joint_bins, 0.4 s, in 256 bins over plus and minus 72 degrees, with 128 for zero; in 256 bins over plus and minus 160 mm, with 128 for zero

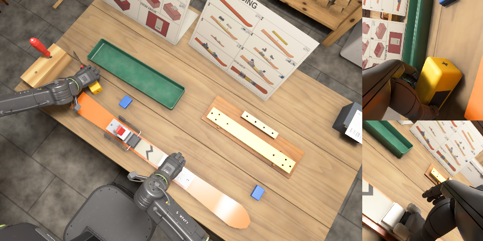R joints 88 41 -96 122 47 -81 86, 492 -96 94, 0 0 -100, 100 0 0, 81, tips 13 -8 104, 18 87 105, 3 87 105, -10 88 102, -24 85 87. L joints 72 65 -88 97 35 -50 23, 593 385 29, 19 49 -85, -93 36 0, 41, tips 14 -12 105, 18 -65 105, 4 -66 106, -11 -66 103, -23 -60 92. Torso joints 654. Base. Camera 474 -145 972, 20 12 -97, 58 -81 2

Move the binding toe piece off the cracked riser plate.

128 128 128 128 128 128 128 255 128 128 128 128 128 128 128 128 128 128 128 128 128 128 128 140 130 137 140 144 108 125 208 127 139 128 128 118 128 128 118 128 129 118 127 129 115 127 128 128 128 128
